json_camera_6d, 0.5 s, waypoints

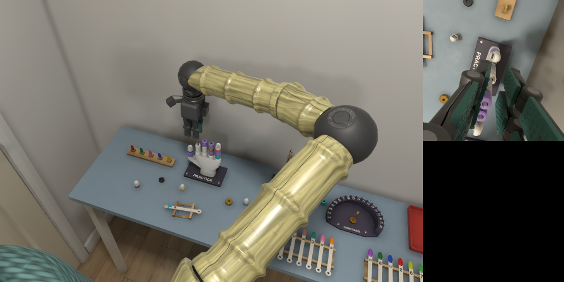R -62 -37 1143, -3 66 75, 34 -70 63, 18. Base. Camera 1824, 0 -68 -74
{"arm": {"position": [-0.062, -0.037, 1.143], "rotation": [-0.940, -0.276, 0.198, 0.338, -0.701, 0.628], "gripper": 0.018}, "base": [0.000, 0.000, 0.000]}

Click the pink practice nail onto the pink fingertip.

{"arm": {"position": [-0.220, -0.022, 1.243], "rotation": [-0.900, -0.436, -0.001, 0.352, -0.728, 0.589], "gripper": 0.018}, "base": [0.000, 0.000, 0.000]}
